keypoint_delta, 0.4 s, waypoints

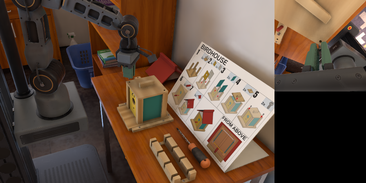R -30 497 826, -1 100 1, -35 0 -94, 9. Base. Camera 678, 0 58 82, 100 0 0

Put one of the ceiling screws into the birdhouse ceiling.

R500505500497500488505499505
